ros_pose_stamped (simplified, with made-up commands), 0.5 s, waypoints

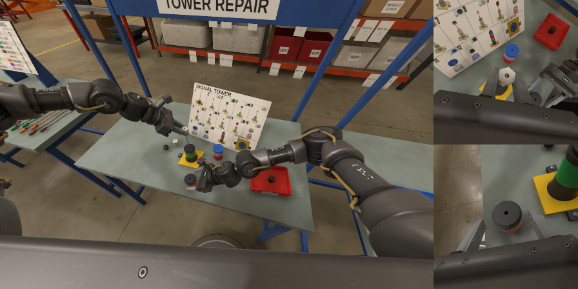R 403 123 54, 17 74 -66, 98 -21 1, 80. L 552 160 219, 22 -66 -72, -95 -30 -1, 26. Base. Camera 120 2 666, 63 3 -78, 5 -100 0
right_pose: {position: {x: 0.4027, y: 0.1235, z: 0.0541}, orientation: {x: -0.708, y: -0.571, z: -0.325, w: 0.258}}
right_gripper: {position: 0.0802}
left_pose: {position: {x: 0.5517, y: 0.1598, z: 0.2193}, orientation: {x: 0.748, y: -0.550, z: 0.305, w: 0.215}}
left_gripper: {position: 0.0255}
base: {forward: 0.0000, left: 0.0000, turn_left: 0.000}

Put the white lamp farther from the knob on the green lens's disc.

right_pose: {position: {x: 0.4095, y: 0.1414, z: 0.0365}, orientation: {x: -0.707, y: -0.569, z: -0.328, w: 0.261}}
left_pose: {position: {x: 0.5523, y: 0.1599, z: 0.1286}, orientation: {x: 0.751, y: -0.550, z: 0.293, w: 0.217}}
left_gripper: {position: 0.0010}
